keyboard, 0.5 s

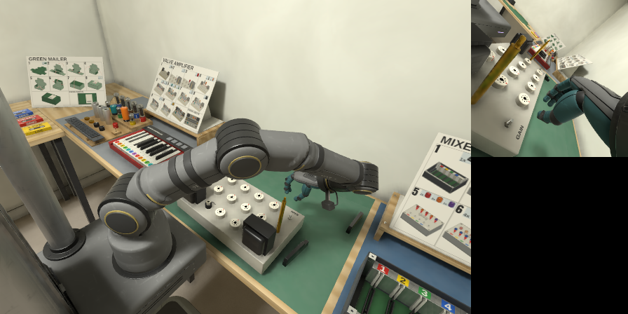R 193 481 530, -18 96 21, -65 -28 71, 19, tips 12 23 105, 18 55 106, 4 55 106. Base. Camera 610, 3 56 83, 100 -5 0

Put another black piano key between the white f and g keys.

> d9 f51 s80 i1 e1 j1
